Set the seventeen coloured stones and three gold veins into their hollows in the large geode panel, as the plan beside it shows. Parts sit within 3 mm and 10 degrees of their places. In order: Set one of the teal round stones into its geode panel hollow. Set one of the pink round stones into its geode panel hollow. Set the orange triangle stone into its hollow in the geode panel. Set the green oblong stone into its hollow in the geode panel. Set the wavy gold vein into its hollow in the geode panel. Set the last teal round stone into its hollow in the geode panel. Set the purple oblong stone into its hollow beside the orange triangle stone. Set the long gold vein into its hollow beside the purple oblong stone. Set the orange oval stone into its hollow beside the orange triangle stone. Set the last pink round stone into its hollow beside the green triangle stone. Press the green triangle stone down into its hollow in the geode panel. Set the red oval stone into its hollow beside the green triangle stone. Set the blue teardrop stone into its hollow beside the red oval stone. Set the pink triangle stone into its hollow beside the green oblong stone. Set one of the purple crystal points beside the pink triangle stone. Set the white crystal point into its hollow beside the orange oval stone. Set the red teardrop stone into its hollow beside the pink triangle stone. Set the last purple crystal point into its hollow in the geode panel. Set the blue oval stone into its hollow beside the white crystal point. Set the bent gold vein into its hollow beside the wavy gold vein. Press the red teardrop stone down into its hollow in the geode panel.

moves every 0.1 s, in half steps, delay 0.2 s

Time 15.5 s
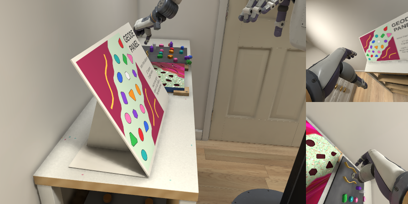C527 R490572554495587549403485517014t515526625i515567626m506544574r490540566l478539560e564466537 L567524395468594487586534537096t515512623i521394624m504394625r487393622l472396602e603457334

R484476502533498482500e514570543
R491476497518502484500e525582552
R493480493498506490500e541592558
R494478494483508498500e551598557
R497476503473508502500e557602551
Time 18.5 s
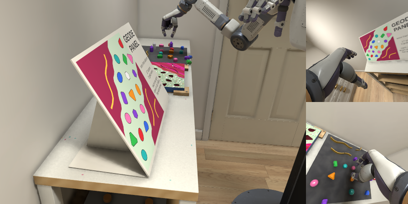C527 R526571589497600501409497541014t515526625i515567626m506544574r490540566l478539560e611563544 L567524395468594487586534537096t515512623i521394624m504394625r487393622l472396602e603457334

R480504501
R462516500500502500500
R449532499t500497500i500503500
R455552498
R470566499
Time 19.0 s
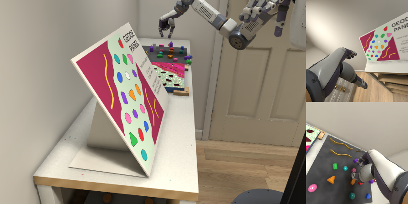C527 R521573589497600501409497541014t515526625i515567626m506544574r490540566l478539560e609562544 L567524395468594487586535537096t515512623i521394624m504394625r487393622l472396602e603457334

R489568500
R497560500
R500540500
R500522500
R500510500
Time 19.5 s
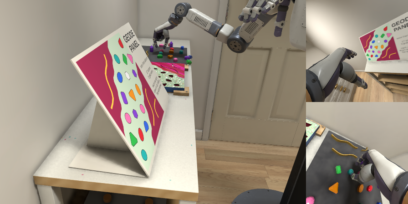C527 R516588589497600501409497542018t515524625i515569626m506544574r490540566l478539560e607565541 L567524395468594487586535537096t515512623i521394624m504394625r487393622l472396602e603457334

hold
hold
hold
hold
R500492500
